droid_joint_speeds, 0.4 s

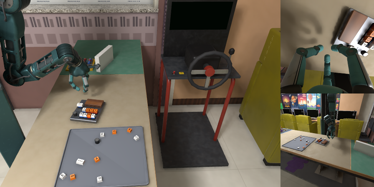R joints 37 -21 142 39 -102 126, 264 -50 875, 1 2 -100, -84 -54 -1, 26, tips 0 -21 153, 19 11 153, -19 11 153. Torso joints 697. Base. Camera -61 -949 1495, 50 64 -58, 79 -62 1

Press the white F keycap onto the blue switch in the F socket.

[1.24, 0.24, -0.17, 0.05, -0.11, -0.01, 0.82, 0.000, 0.000, 0.000, 0.000, 0.000, 0.000, 0.000, 0.000, 0.000, 0.000, 0.000, 0.000, 0.000]
